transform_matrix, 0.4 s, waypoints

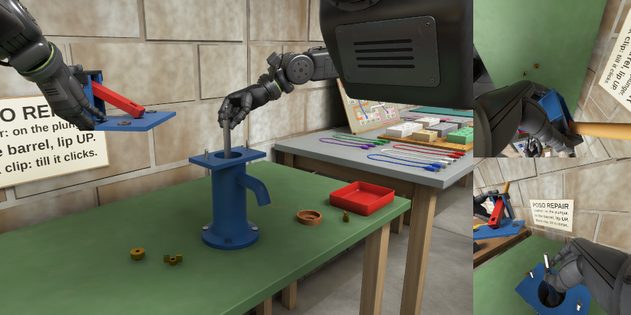R 479 51 269, -28 65 -71, 92 40 -1, 2, tips 12 29 103, 14 51 104, 5 38 53, -9 35 47, -18 35 43. L 518 333 349, 75 -66 -7, 12 3 99, 81, tips 13 10 103, 19 -95 102, 4 -94 105, -9 -96 100, -24 -82 89. Base. Camera -193 462 414, 81 -52 -27, -55 -84 -2
right matrix: -0.277 0.919 -0.282 0.479 0.653 0.395 0.647 0.051 0.705 -0.005 -0.709 0.269; gripper: 0.002; thumb: 0.012 0.029 0.103; index: 0.014 0.051 0.104; middle: 0.005 0.038 0.053; ring: -0.009 0.035 0.047; little: -0.018 0.035 0.043
left matrix: 0.653 0.120 0.747 0.518 0.750 0.034 -0.661 0.333 -0.105 0.992 -0.068 0.349; gripper: 0.081; thumb: 0.013 0.010 0.103; index: 0.019 -0.095 0.102; middle: 0.004 -0.094 0.105; ring: -0.009 -0.096 0.100; little: -0.024 -0.082 0.089
base: 0.000 0.000 0.000

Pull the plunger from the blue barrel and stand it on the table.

right matrix: -0.280 0.918 -0.280 0.482 0.651 0.396 0.648 0.036 0.706 -0.001 -0.708 0.391; gripper: 0.000; thumb: 0.018 0.059 0.086; index: 0.019 0.020 0.086; little: -0.018 0.034 0.043
left matrix: 0.652 0.130 0.747 0.516 0.748 0.054 -0.662 0.333 -0.127 0.990 -0.062 0.352; gripper: 0.077; thumb: 0.016 -0.033 0.103; index: 0.016 -0.048 0.106; middle: 0.004 -0.062 0.105; ring: -0.010 -0.074 0.105
